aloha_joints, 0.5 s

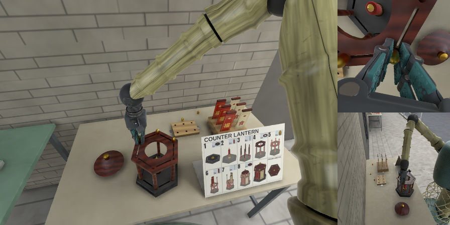R joints 131 7 49 114 -56 -48 76, 583 105 235, 0 1 -100, -5 100 1, 13. Torso joints 682. Base. Head -3 40. Camera 135 -5 759, 76 -4 -65, -5 -100 0
[2.286, 0.116, 0.851, 1.991, -0.976, -0.830, 1.318, 0.12, 0.682, 0.000, 0.000, 0.000, -0.053, 0.703]

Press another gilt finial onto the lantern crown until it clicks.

[2.284, 0.107, 0.848, 1.985, -0.974, -0.835, 1.318, 0.28, 0.682, 0.000, 0.000, 0.000, -0.052, 0.704]
